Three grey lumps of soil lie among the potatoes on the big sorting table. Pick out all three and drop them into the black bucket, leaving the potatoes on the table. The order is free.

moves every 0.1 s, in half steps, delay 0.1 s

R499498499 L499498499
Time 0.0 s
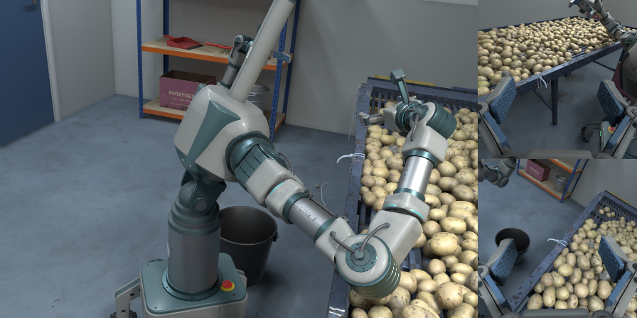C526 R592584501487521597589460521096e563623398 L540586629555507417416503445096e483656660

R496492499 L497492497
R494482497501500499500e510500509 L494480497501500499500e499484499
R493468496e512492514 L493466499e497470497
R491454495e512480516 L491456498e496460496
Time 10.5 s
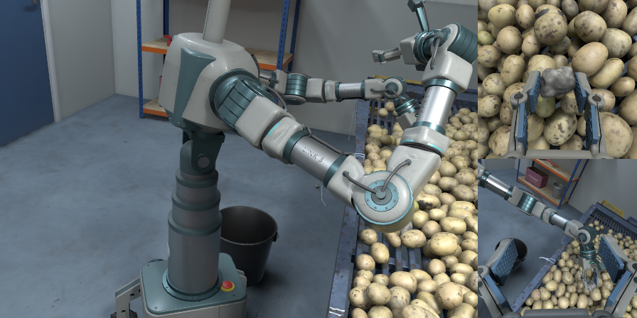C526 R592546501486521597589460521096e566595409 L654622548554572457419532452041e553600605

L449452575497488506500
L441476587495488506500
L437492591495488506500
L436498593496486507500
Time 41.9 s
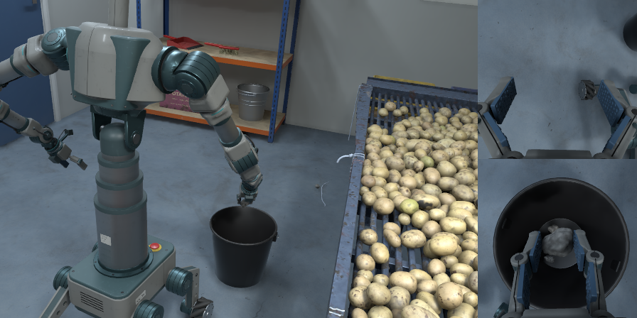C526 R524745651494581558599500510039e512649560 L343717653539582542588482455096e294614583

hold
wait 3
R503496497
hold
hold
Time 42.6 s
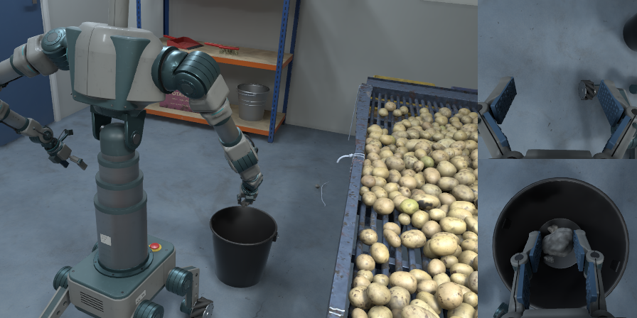C526 R524745651494581558599500510039e512649561 L343717653539582542588482455096e294614583

hold
R500496497500500500531
hold
hold
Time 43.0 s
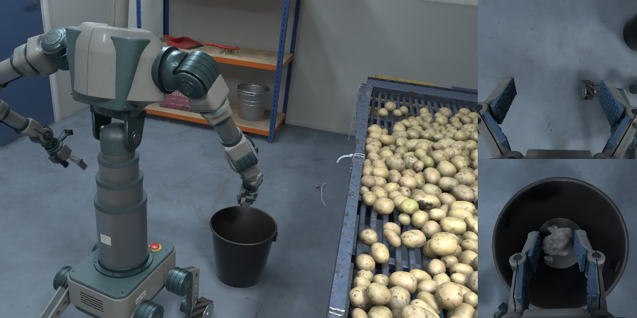C526 R524745651494581558599500510064e512649560 L343717653539582542588482455096e294614583

hold
hold
hold
R501484496500500500525
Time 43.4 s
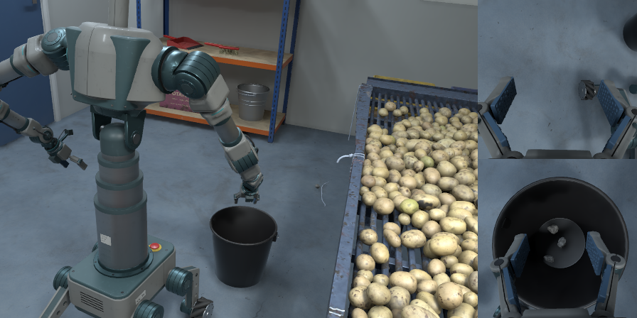C526 R524745651494581558599500510071e512649560 L343717653539582542588482455096e294614583

R502464486
R504444474
R505428467
R505416467503500500500
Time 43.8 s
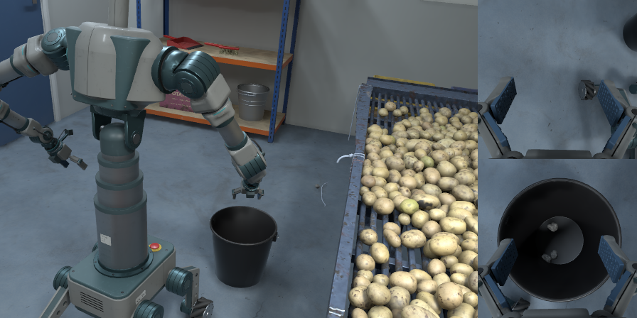C526 R525735647494581558599500510095e520649547 L343717653539582542587482455096e294614583

R505410464
R505412464500500500500
R504416466
R504428471
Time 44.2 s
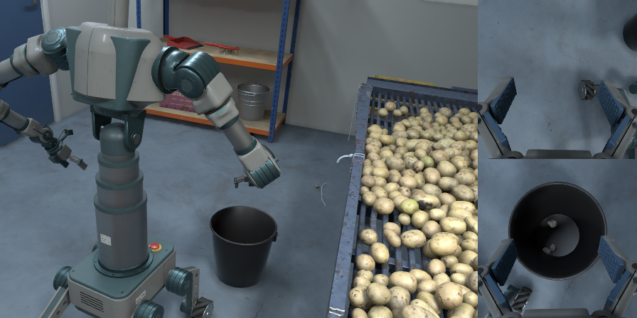C526 R525716639495581558600499510095e529646532 L343717653539582542588482455096e294614583

R503444476
R502462486
R501480493
R501492499
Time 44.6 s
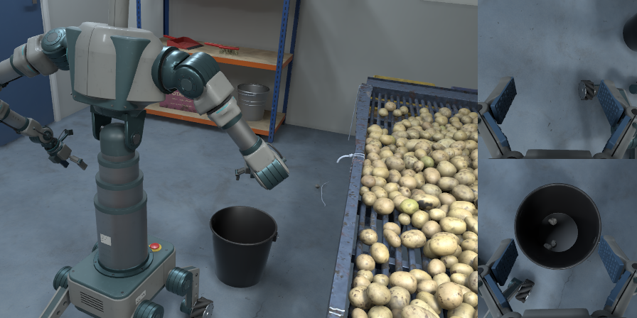C526 R526708636495581558599499510095e532643527 L343717653539582542588482455096e294614583

hold
hold
hold
hold
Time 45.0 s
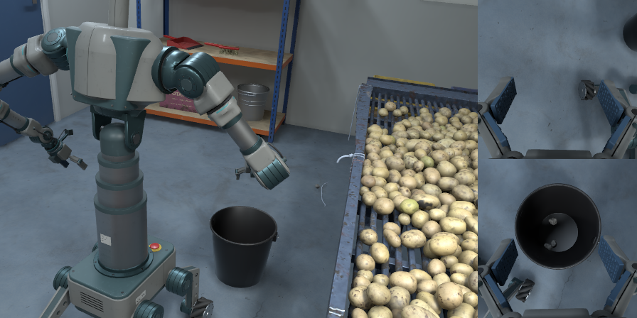C526 R526708636494581558599499510096e532643527 L343717653539582542588482455096e294614583

hold
hold
hold
hold
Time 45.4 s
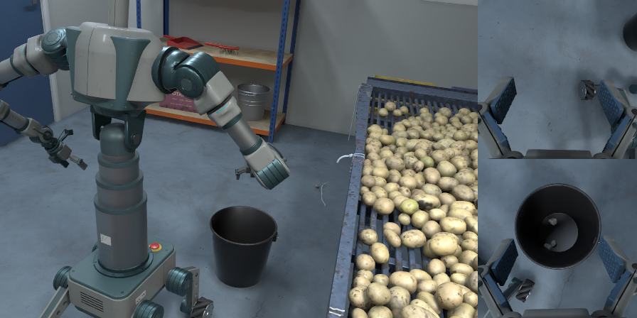C526 R526708636494581558599499510096e532643527 L343717653539582542588482455096e294614583

hold
hold
hold
hold
hold
hold
hold
R501498499
done
